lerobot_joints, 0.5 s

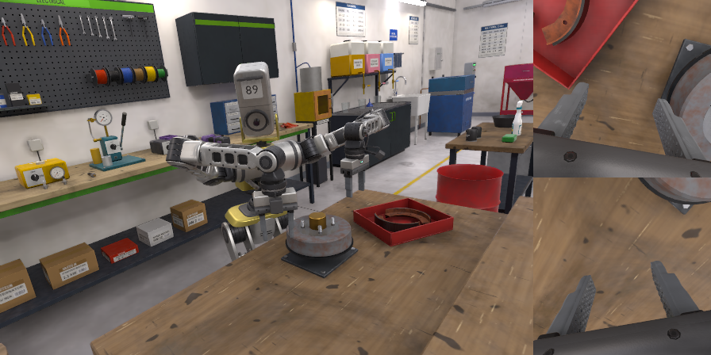R joints 122 30 -119 79 -61 86 62, 510 -185 171, 0 0 -100, 37 93 0, 60. L joints 124 50 -107 114 114 -90 80, 379 193 171, 0 0 -100, 33 -95 0, 70. Torso joints 306. Base. Camera 1226 -518 567, -88 39 -28, 43 90 -10
{"right_j1.pos": 122.2, "right_j2.pos": 30.4, "right_j3.pos": -118.6, "right_j4.pos": 79.1, "right_j5.pos": -61.2, "right_j6.pos": 85.6, "right_j7.pos": 62.3, "right_grip.pos": 55, "left_j1.pos": 124.2, "left_j2.pos": 49.6, "left_j3.pos": -107.2, "left_j4.pos": 114.2, "left_j5.pos": 113.8, "left_j6.pos": -90.1, "left_j7.pos": 80.3, "left_grip.pos": 64, "t1.pos": 305.8, "forward.pos": 0.0, "left.pos": 0.0, "turn_left.pos": 0.0}

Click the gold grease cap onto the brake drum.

{"done": true}
